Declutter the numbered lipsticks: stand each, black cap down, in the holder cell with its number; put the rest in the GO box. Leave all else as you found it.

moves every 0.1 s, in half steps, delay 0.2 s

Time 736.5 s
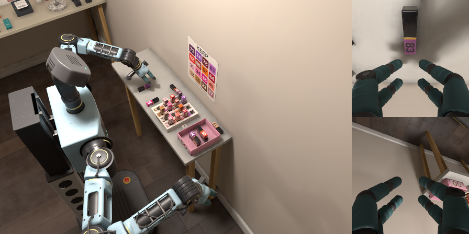C551 R516757371528588537420500560027t519478631i519521631m481521631r481479631e434723316 L452788557538589523447501585025t519521631i519479631m481479631r481521631e356727557

hold
hold
L500500497
hold
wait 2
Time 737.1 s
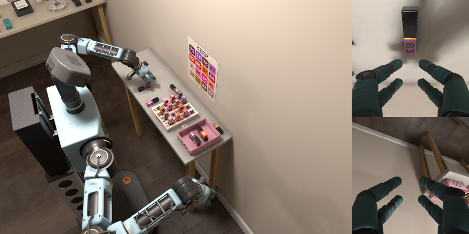C551 R515757371528588537420500560027t519478631i519521631m481521631r481479631e434723316 L452789557538589524447500585025t519521631i519479631m481479631r481521631e356727557

L497516500
L497534500501498498500
L497546500
L496546499
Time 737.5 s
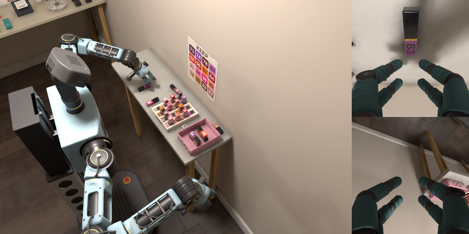C551 R515757371528588537420500560027t519478631i519521631m481521631r481479631e434723316 L452790557538589524447500585025t519521631i519479631m481479631r481521631e356727557

L496532499
hold
hold
hold
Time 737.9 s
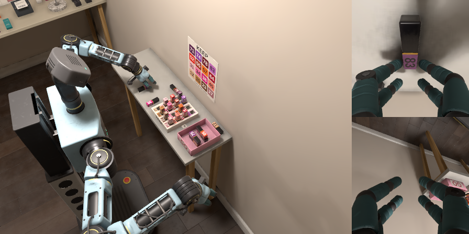C551 R515757371528588537420500560027t519478631i519521631m481521631r481479631e434723316 L451797557539589524446500584025t519521631i519479631m481479631r481521631e357729557

hold
Lt500495500i500506500m500504500r500495500
hold
Lt500495500m500504500
Lt500499500i500502499m500500501r500499500
Li500502499m500499500
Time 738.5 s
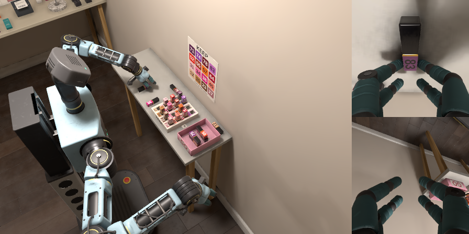C551 R515757371528588537420500560027t519478631i519521631m481521631r481479631e434723316 L451797557539589524446500584019t519518631i519483631m481481631r481518631e357729557

Lm500499500
hold
hold
L498466499
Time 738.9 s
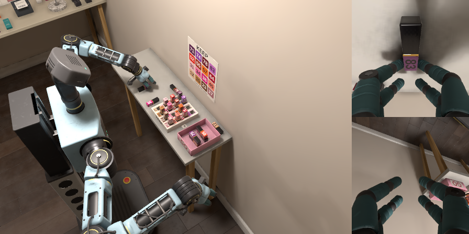C551 R515757371528588537420500560027t519478631i519521631m481521631r481479631e434723316 L451797557539589524446500584018t519517631i519483631m481482631r481517631e357729557

L498428499
L501384498
L507360493
L532362469
L560380442501500498500e581496520
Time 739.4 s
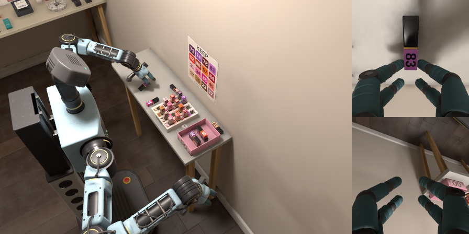C551 R515757371528588537420500560027t519478631i519521631m481521631r481479631e433723316 L451788557539589524446500584018t519517631i519483631m481482631r481517631e356727557

L590412417502500497500e625502524
L608436402e653502515
L614456392503500495500e665500501
L617464389503500495500
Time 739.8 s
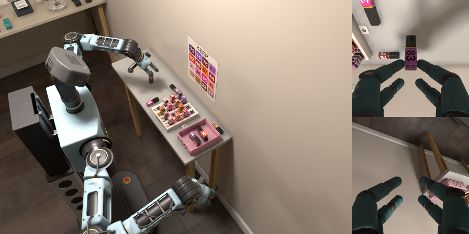C551 R515757371528588537420500560027t519478631i519521631m481521631r481479631e433722316 L458769551539589525446500584018t519517631i519483631m481482631r481517631e366726559

L615468388503502495500
L617468389503502495500
L617470389502502494500
L617472389503500492500
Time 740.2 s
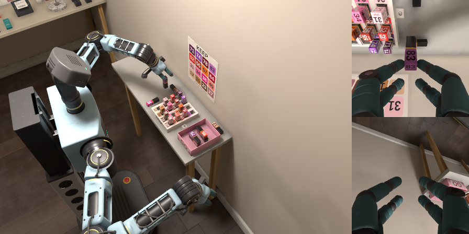C551 R516757371528588537420500560027t519478631i519521631m481521631r481479631e433723316 L478761533540588526446500584018t519517631i519483631m481482631r481517631e395726557

L614486389
L609506396503502492500e609492408
L582532421e575506428
L552550451e541516455
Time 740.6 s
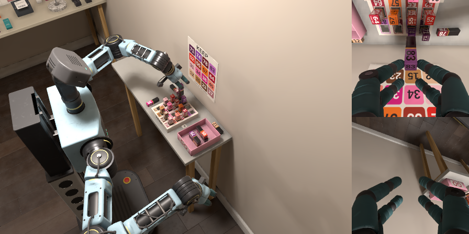C551 R516757371528588537420500560027t519478631i519521631m481521631r481479631e433723316 L500756512542586528446499584018t519517631i519483631m481482631r481517631e420724545

L522546479e519516479
Le505512493
hold
hold
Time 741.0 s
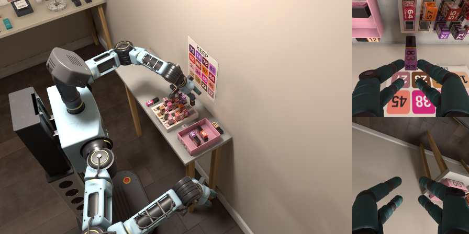C551 R516757371528588537420500560027t519478631i519521631m481521631r481479631e433723316 L512762501544585529447499585018t519517631i519483631m481482631r481517631e430725535

hold
hold
hold
hold
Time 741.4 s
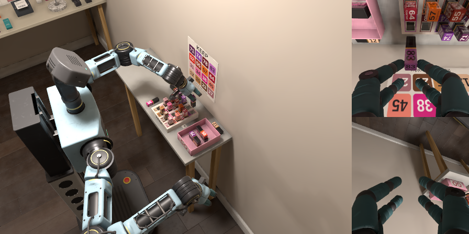C551 R516757371528588538420500560027t519478631i519521631m481521631r481479631e433723316 L512763501545585528447500585018t519517631i519483631m481482631r481517631e430726535

L498500503
hold
hold
L491514499
L486530495500498500500
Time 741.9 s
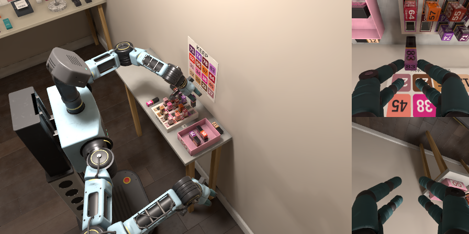C551 R516757371528588538420500560027t519478631i519521631m481521631r481479631e433723316 L512764501545585528447500585018t519517631i519483631m481482631r481517631e430726535

L485542494
L491542496
L496542499
L499540502
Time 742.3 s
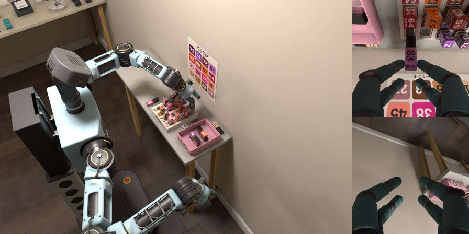C551 R516757371528588538420500560027t519478631i519521631m481521631r481479631e433723316 L511768500545585529446500584018t519517631i519483631m481482631r481517631e429728535

L500540503
L502540504
L502538504
L500536503
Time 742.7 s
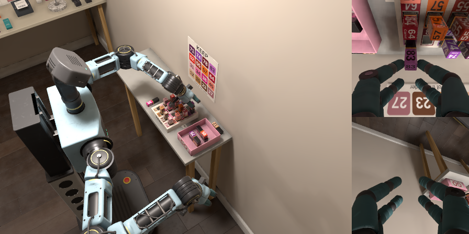C551 R516757371528588538420500560027t519478631i519521631m481521631r481479631e433723316 L511776500544585529446500584018t519517631i519483631m481482631r481517631e429731535

L497526500
L497512500
hold
hold
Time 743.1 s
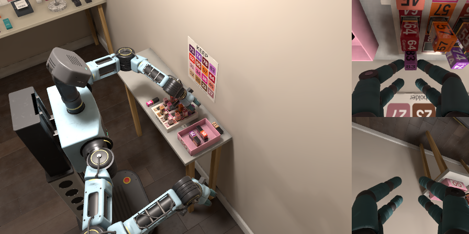C551 R516757371528588538420500560027t519478631i519521631m481521631r481479631e433723316 L512781501545585529446500584018t519517631i519483631m481482631r481517631e429734535

Li500501500
hold
Lt500501500i500499500m500499500r500501500
Lt500504500i500497500m500496500r500504500
Li500497500m500498500
Li500496500
L497496500i500498500
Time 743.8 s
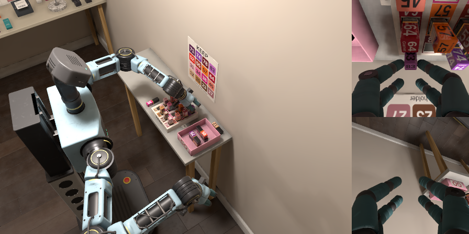C551 R516757371528588538420500560027t519478631i519521631m481521631r481479631e433723316 L512782501545585529446500584021t519519631i519482631m481480631r481518631e429734535

L497482500r500501500
L497466500
L497452500
L498450503
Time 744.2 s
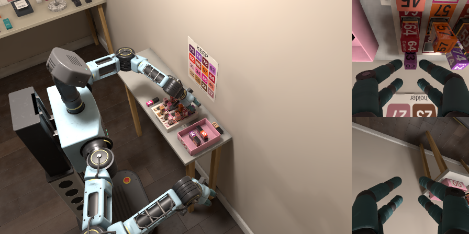C551 R516757371528588538420500560027t519478631i519521631m481521631r481479631e433723316 L512781501545585529446500584026t519521631i519479631m481479631r481521631e429734535

L499464502
hold
L497494500
hold
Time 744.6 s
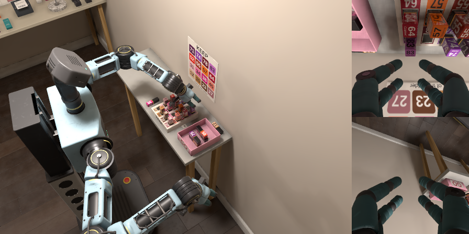C551 R516757371528588538420500560027t519478631i519521631m481521631r481479631e433723316 L512774501545585529446500584026t519521631i519479631m481479631r481521631e429731535

hold
L481492492e497490505
L465484480
L452478474
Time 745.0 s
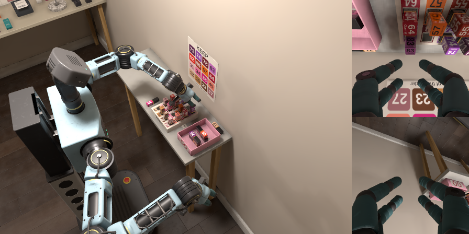C551 R516757371528588538420500560027t519478631i519521631m481521631r481479631e433723316 L511773501545585529446500584026t519521631i519479631m481479631r481521631e429731535

L455480473
L468486483
hold
hold
